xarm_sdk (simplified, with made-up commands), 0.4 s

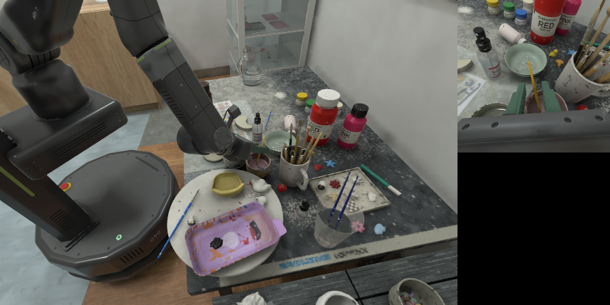R 325 -524 79, 74 -34 -58, -27 -94 21, 26. Camera -100 -757 548, 55 45 -71, 58 -81 -7
arm.set_servo_cartesian([324.8, -524.3, 78.8, 160.0, -51.9, 0.1])
arm.set_gripper_position(201)

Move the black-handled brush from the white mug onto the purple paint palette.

arm.set_servo_cartesian([301.8, -515.2, 134.1, 160.5, -52.1, -0.6])
arm.set_gripper_position(154)
